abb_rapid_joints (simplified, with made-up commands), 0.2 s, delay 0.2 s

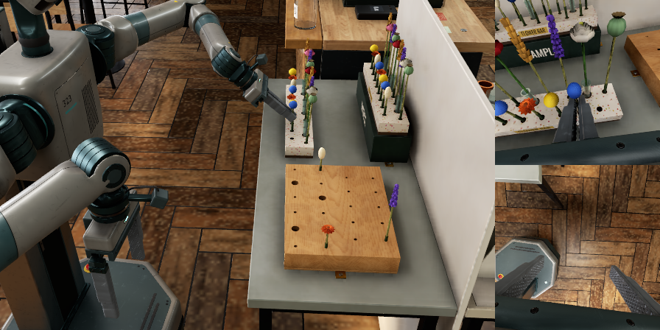R joints 103 83 -82 133 -74 104 -128, 378 -423 187, 0 0 -100, 0 -100 0, 128. L joints 83 72 -95 134 32 -69 80, 605 374 88, 74 8 -67, 9 -100 -1, 5. Torso joints 584. Base. Camera 715 -1048 926, -14 80 -58, 99 16 -1
T_ROB_R: MoveAbsJ [103.3,82.9,-82.3,133.2,-74.2,103.9,-127.5], v10, fine, tool0;
T_ROB_R: g_MoveTo 128.0;
T_ROB_L: MoveAbsJ [82.8,72.0,-95.3,134.2,32.1,-69.5,80.2], v10, fine, tool0;
T_ROB_L: g_MoveTo 5.4;
Set_torso [583.8];
Set_base [0.0,0.0,0.0];

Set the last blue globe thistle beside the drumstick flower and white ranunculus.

T_ROB_L: MoveAbsJ [80.2,71.6,-95.9,133.6,28.9,-68.5,81.6], v60, fine, tool0;
T_ROB_L: g_MoveTo 6.8;
Set_base [0.0,-0.1,0.0];
